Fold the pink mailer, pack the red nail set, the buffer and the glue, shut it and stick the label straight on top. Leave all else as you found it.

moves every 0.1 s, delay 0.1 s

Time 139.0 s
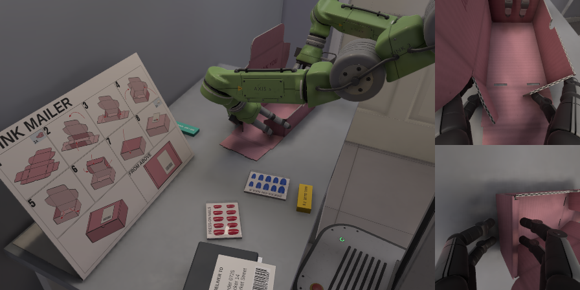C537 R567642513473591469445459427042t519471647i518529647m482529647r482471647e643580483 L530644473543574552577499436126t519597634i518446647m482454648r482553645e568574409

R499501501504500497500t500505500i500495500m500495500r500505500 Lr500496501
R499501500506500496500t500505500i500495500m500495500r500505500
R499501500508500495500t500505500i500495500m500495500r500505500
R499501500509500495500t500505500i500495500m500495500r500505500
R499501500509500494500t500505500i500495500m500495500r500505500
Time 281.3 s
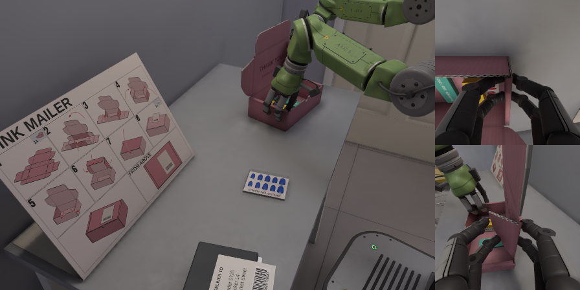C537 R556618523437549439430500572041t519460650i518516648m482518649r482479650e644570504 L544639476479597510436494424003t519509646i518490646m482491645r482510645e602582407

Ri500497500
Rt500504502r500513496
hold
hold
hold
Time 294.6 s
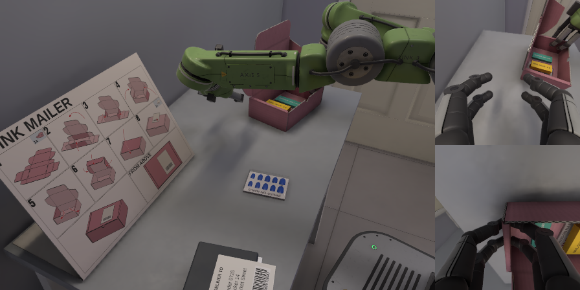C537 R578640515488597520434507425003t518491646i518510646m482510646r482491646e658587476 L504618476525561575595499468053t519534646i518466646m482465647r482534646e560563408

L493494523
L506497520
L514499515
L518499508
L519499498
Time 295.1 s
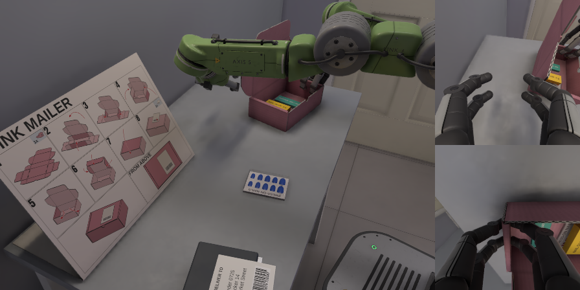C537 R578640515488597520434507425003t518491646i518510646m482510646r482491646e658587476 L506617486525562575595500469053t519534646i518466646m482465647r482534646e562562412

L521499490t500501501
L521500487
L522500488501501499500
L523501492502503499500
L524502496504504499500t500503500
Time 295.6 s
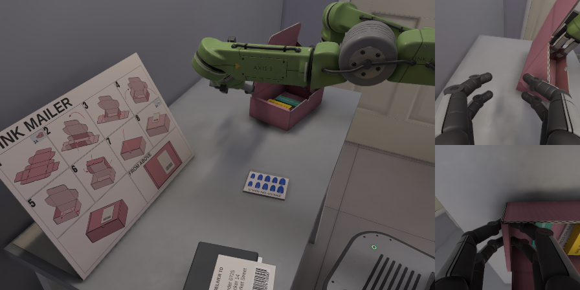C537 R578640515488597520435507425003t518491646i518510645m482510646r482491646e658587476 L517617480526560575594500467052t519534647i518466646m482465647r482534646e572565407

L523503504505506498500
L520503511506507498500
L517504517506508497500
L514504521505508497500t500505501
L512503523505508498500t500506501
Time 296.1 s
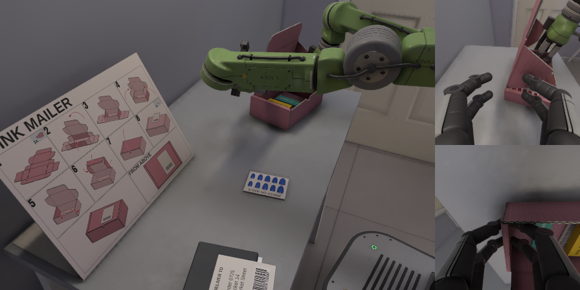C537 R578640516488597520434507425003t518491646i518510645m482510645r482491646e658587476 L527619486539551577589499455052t518533646i518466646m482465647r482534646e572567409

L510503523505507498500
L507502519504506498500
L505501514502504499500
L503499507
L502499502t500499500
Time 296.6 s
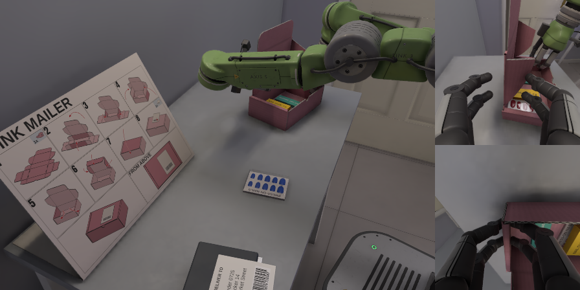C537 R578640516488597520434507425003t518491646i518510645m482510645r482491646e658587476 L530620494548545575585499447056t518538647i518466646m482465647r482534646e567567415

Ri500467480m500468480r500534478
hold
Lt500501500i500509501m500509500r500491501
Lt500498500i500506502m500507502r500493502
Lt500485501i500506502m500507502r500492501
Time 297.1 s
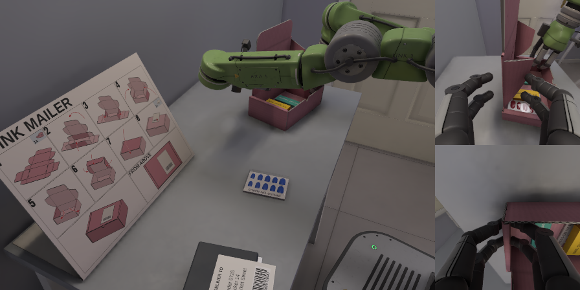C537 R578640516488597520434507425003t518491646i518510645m482510645r482491646e658587476 L530620494547545575585500447050t518537647i518471647m482470647r482529647e567567415

Li500507501m500507501r500491500
Li500509500m500510499r500490499
Li500509500m500510499r500490499
Li500510499m500510499r500490499
Li500510499m500509499r500490498
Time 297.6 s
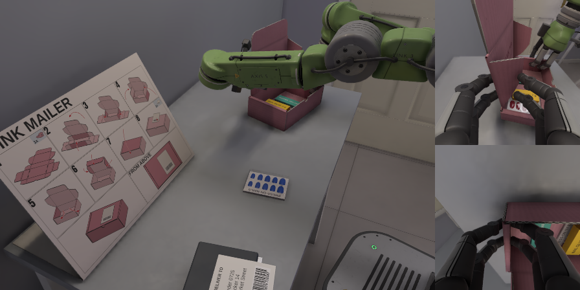C537 R578640516488597520434507425003t518491646i518510646m482510645r482491646e658587476 L530620494547545575585500447028t518524648i518480648m482480648r482516647e567567415

Li500510499m500510499r500490498
Li500510498m500510498r500491498
Li500511498m500511498
Lt500495499i500512496m500510497r500490497
Lt500492499i500511495r500489496
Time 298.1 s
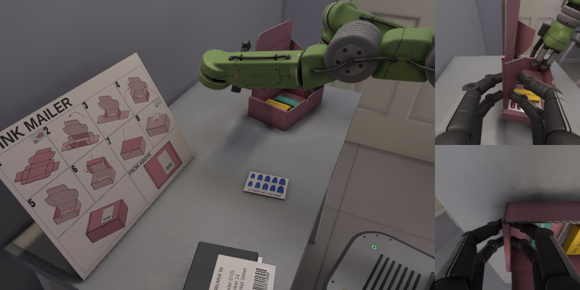C537 R578640516488597520434507425003t518491646i518510646m482510645r482491646e658587476 L530620494547546575585500447015t518523648i518492647m482488648r482509646e567567415

hold
hold
L501499500
hold
hold
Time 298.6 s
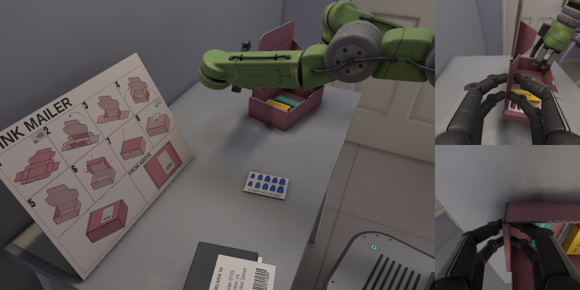C537 R578640516488597520434507425003t518491646i518510646m482510645r482491646e658587476 L530620494547546575585499447007t518517648i518495645m482490647r482508646e567567415

Lt500493499i500498501m500502500r500495497
Lt500480493i500496502m500504499r500491495
Li500495503m500506499r500489494
Lm500509497r500487493
Li500503500m500512496r500488493
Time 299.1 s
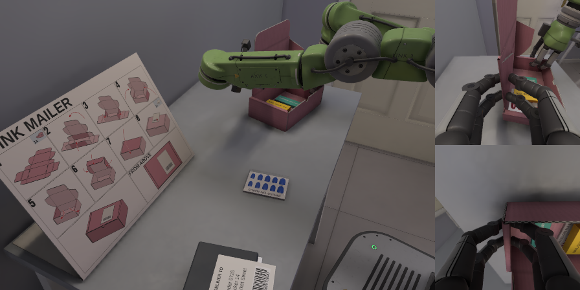C537 R578640515488597520434507425003t518491646i518510646m482510645r482491646e658587476 L530620494547546575585500447003t518506645i518487649m482487648r482502643e567567415

Lt500492496i500509497m500514495
Li500514494
hold
Lm500506498r500501501
Lm500510496r500502501
Lm500512495r500502502
Li500512495m500514494r500501501
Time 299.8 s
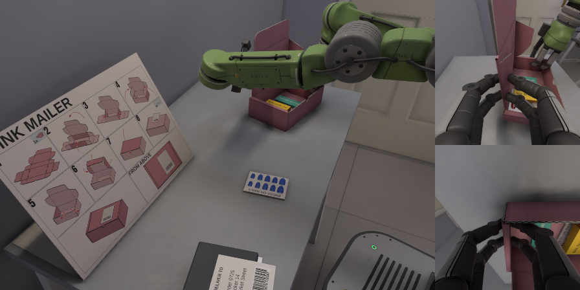C537 R578640515488597520434507425003t518491646i518510646m482510645r482491646e658587476 L530620494547546575585500447002t518506645i518488648m482488648r482504643e567567415

Lt500493497i500509497m500510496
Lt500497499i500503499m500503499r500499499
Lt500501500i500499500m500499500r500500499e500503500
L501500499i500498500m500498501
Re499500500 L501499498t500502500i500498500m500498500r500502500e502507499
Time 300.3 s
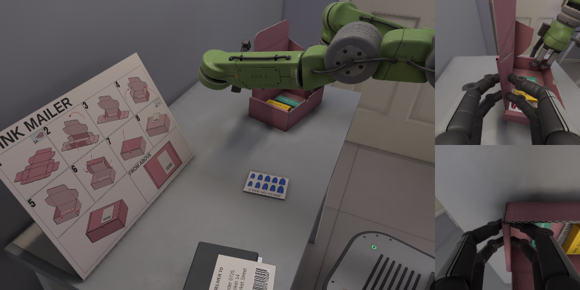C537 R578640515488597520434507425003t518491646i518510646m482510645r482491646e658588476 L530620494547545576585500447005t518508646i518487648m482486648r482505644e567568415

Re499498500 Lt500502500i500498500m500498500r500503500e502508498
L501500498t500506500i500494499m500495499r500507501
L500500498500499500500t500513500i500489498m500490498r500514502
Lt500521500i500486498m500484497r500519502
L501499499499499501500t500523500i500488499m500487499r500518502
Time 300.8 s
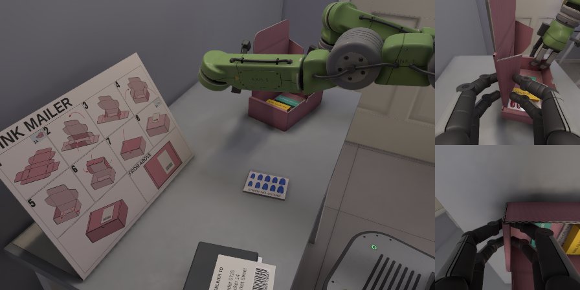C537 R578640515488597520434507425003t518491646i518510646m482510645r482491646e658587476 L530620493547545576585500448029t518522646i518477647m482476647r482517645e568570414

L501499498t500519499m500493500r500513501
L501499498t500512499
L500499498i500499500
L500500495499501501500t500501501
L499499491497503502500t500497501
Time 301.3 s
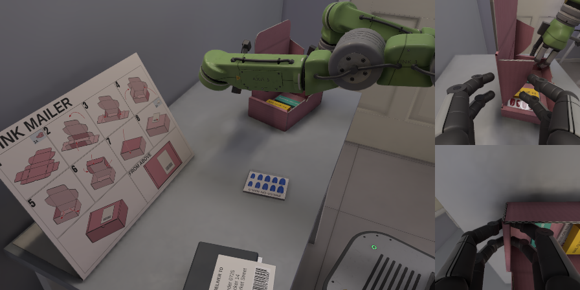C537 R578640515488597520434507425003t518491646i518510646m482510645r482491646e658587476 L530620492546547575585500448056t518541645i518469647m482469647r482530646e569570413

R501501500500500501500 L497499485496504502500t500495501
R501501500498499502500 L494500481495504503500t500492501
R502501501494498505500 L491500479494502504500t500492501
R502500501491497508500 L490499479494501504500
R502500501490497508500 L497494478495501503500
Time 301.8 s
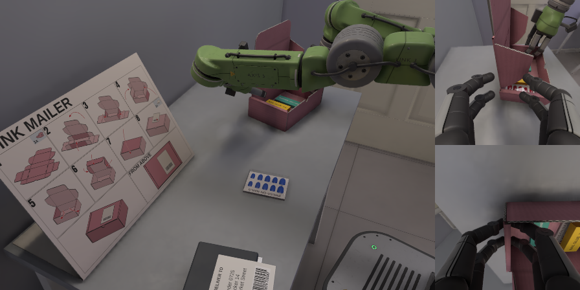C537 R578640516481597512436496423003t518492645i518510646m482510646r482491646e660588476 L525620482546556568583500444046t518532647i518469647m482469647r482530646e566567411

R502500501492498507500e503500501 L506488476495501503500e512501490
Rt500523487i500465478m500466480 L515482475497502503500e520502488
R501500500499499502500e501502500 L521479477498504503500
R501500500 L518481485498506506500
Rm500465478r500532479 L512486494498508510500
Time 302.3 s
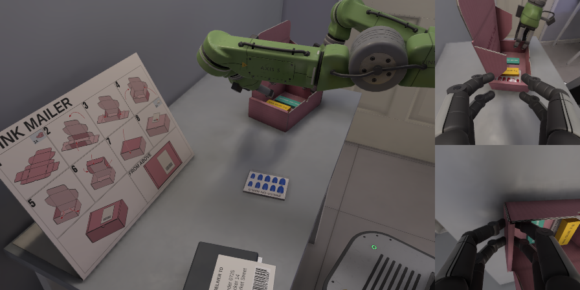C537 R578640516474597504438487422003t518492645i518511646m482511646r482492645e662588476 L532612469545564562580503440045t518531647i518469647m482469647r482530646e576566405

L508489501498510513500
L506492504498510515500
L506492506498510516500
Re500499500 L506491505498510516500e510507503
L506491505498510516500
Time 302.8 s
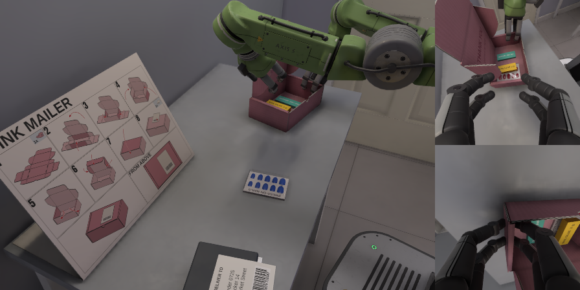C537 R578640516474597504438487422003t518492645i518511646m482511646r482492645e662588476 L534607471535578553564522426045t518531647i518469647m482469647r482530646e583567406

L506492504498510515500
L505492504498509515500
L505492504498509516500
Rt500522488i500464477r500531480 L506491505498510516500
L506492504498510516500
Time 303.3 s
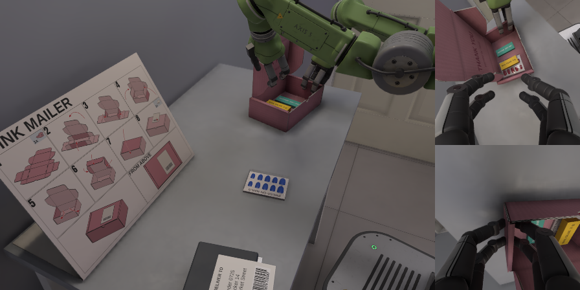C537 R578640516474597504438487422003t518492645i518511646m482511646r482492645e662588476 L537603473519587545541535415045t518531647i518469647m482469647r482530646e589569407

L506493504498509516500
L506492504498509515500
L506492504498510515500
L506492504498510516500
L506493504498509516500
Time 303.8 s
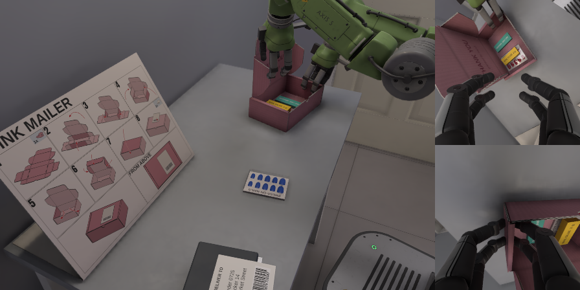C537 R578640516474597504438487422003t518492645i518511646m482511646r482492645e662588476 L539599475499592540513540409045t518531647i518469647m482469647r482530646e595573406

L506493504498509516500
Rm500464477r500531481 L505493504498509516500
L505492504498510516500
L506493504498510516500
L506493504498509516500
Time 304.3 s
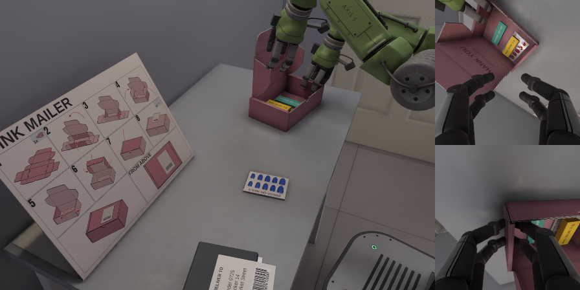C537 R578640516474597504438487422003t518492645i518511646m482511646r482492645e662588476 L541596478478589539485536408045t518531647i518469647m482469647r482530646e600578405

L506493504498509516500
L506493504498510516500
L506493503498510515500
L505493503498509515500
L505493504498509516500
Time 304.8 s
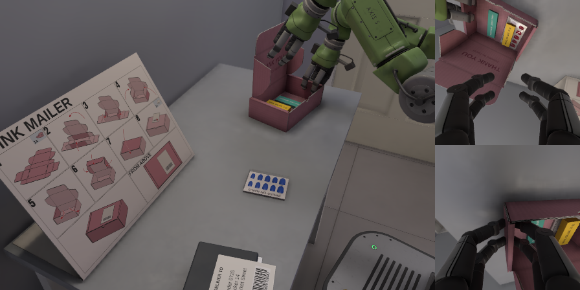C537 R578640516474597504438487422003t518492645i518511646m482511646r482492645e662588476 L543592480460582542459525412045t518531647i518469647m482469647r482530646e605583402

L506493504498509516500
Rt500521489i500464476m500464476r500530482 L506494503498509516500
L505494503498509516500
L505493506498509515500
L505492510497508512500
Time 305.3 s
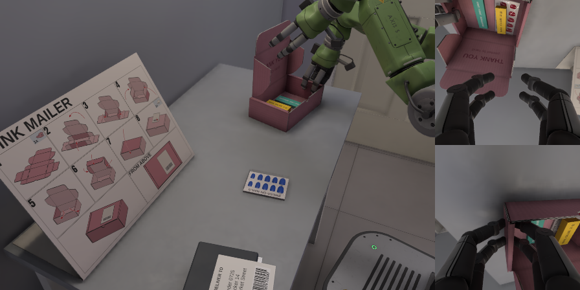C537 R578640516474597504438487422003t518492645i518511646m482511646r482492645e662588476 L545588482445569547440507420045t518531647i518469647m482469647r482530646e609588397

L505489521497506506500
L505487530496503501500
L504488529497501498500
L503491523498500497500
Ri500463475 L502495512
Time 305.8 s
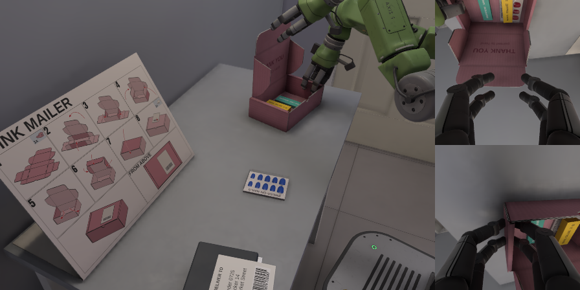C537 R578640516474597504438487422003t518492645i518511646m482511646r482492645e662588476 L547583496446570546435500424045t518531647i518469647m482469647r482530646e605585409

hold
hold
hold
L497501502499500499500
L492504506
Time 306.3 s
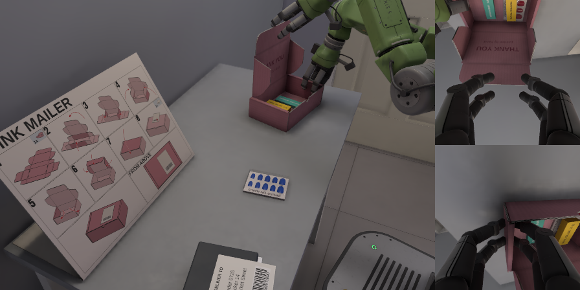C537 R578640516474597504438487422003t518492645i518511646m482511646r482492645e662588476 L547582497446571545436500424045t518531647i518469647m482469647r482530646e604584411

L488507510
L485509512500500499500
L484510512
L487512511500500500500
L492514506501500502500
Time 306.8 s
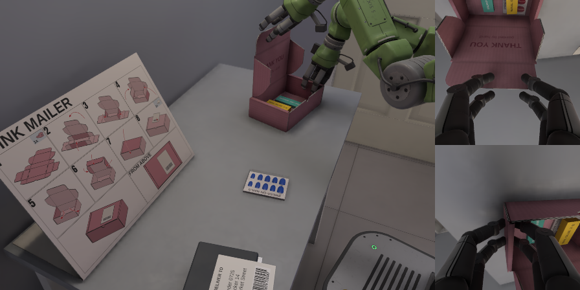C537 R578640516474597504438487422003t518492645i518511646m482511646r482492645e662588476 L539588503447572545436500423045t518531647i518469647m482469647r482530646e600584416

L498516501504500505500
L504512497508500509500
Ri500463474m500463475r500530483 L507510494509500512500
L507512494510500514500
L506513494511500514500r500500501
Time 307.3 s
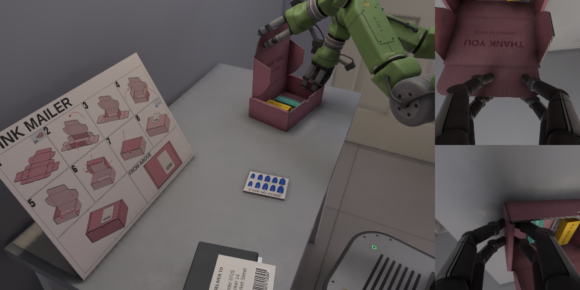C537 R578640516474597504438487422003t518492645i518511646m482511646r482492645e662588476 L540591503436555554436500423045t518531647i518470646m482469647r482531646e606591405

L505516495511500514500
L503518496511499515500m500501500
L502520498511499515500
L500521499511500514500
L499516500511500514500
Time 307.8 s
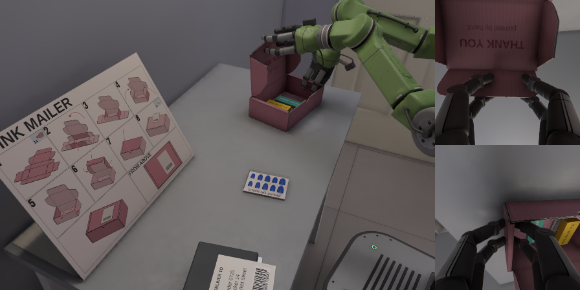C537 R578640516474597504438487422003t518492645i518511646m482511646r482492645e662588476 L541596501425523562436500423045t518531647i518469647m482469647r482530647e612598391

L498513501511500514500
L497513503510500513500
L494514505508500510500
Rt500520490r500530483 L491517508505501506500
L488519510
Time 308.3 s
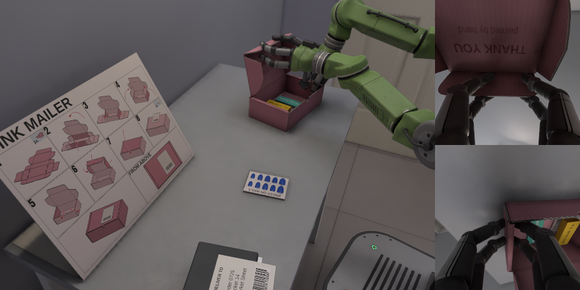C537 R578640516474597504438487422003t518492645i518511646m482511646r482492645e662588476 L538602504423497564436500423045t518531647i518469647m482469647r482531647e612603391

L488519509m500501500
L489516508r500500499
L493511505
L497506502
hold
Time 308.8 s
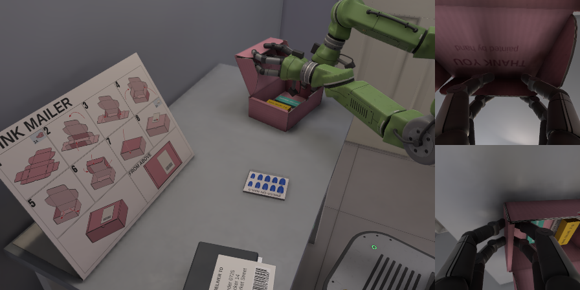C537 R578640516474597504438487422003t518492645i518511646m482511646r482492645e662588476 L534609508424497565435500424045t518531647i518469647m482469647r482530646e610604396

hold
hold
R501499500t500511496i500479489m500479490r500516493 L503491496499499498500t500496500i500504500m500504500r500496501
Rt500499500i500499500m500499500r500501500 L508481492496499495500t500493498i500510498m500510498r500491498
R501498499i500501500m500501500r500499500 L514473488493499492500t500483495i500523493m500523493r500478494
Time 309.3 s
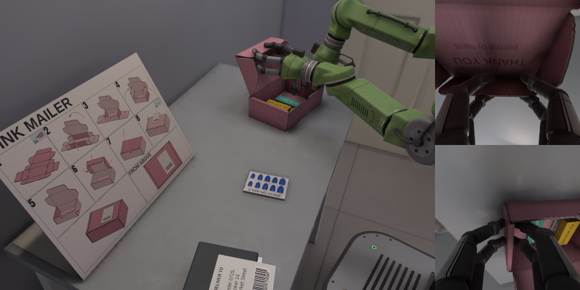C537 R578640516474597504438487422005t518491646i518512647m482512647r482491646e662588476 L535605506423501564436500423038t518527646i518473646m482472646r482527646e611603394

R501497499t500498500i500501500m500501500r500499500 L518470485491500489500t500476491i500534486m500535486r500467486
R501496499i500501499m500501499r500498499 L520473483490500487500t500504502i500494502m500494502r500505502
R500494499t500498500i500501499m500502499r500498500 L522477483489500486500m500483506
R501491499t500490500i500508499m500508499r500490500 L522479484488500486500
R503487498t500484500i500513500m500513500r500485501 L520480485489500485500
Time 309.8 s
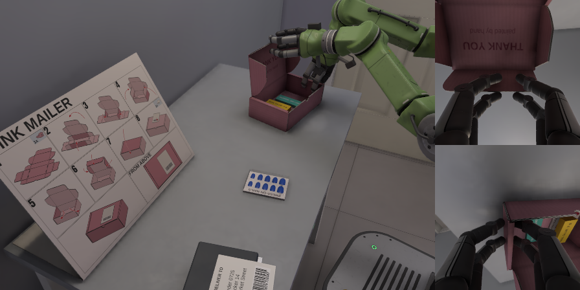C537 R579637516474596504438487422013t518486646i518515646m482516646r482487646e662587476 L546593497427531561436500423033t518525647i518477646m482476646r482523646e613596389

R505480497t500484500i500515500m500515500r500484500 L515483489493498485500
R508475498499499500500m500510500r500489500 L510486493497495486500m500499500
R516480507498499501500r500494500 L504489499501492486500
R524490516497500502500 L500491504505490486500
R528498521496501502500 L497492507507489486500
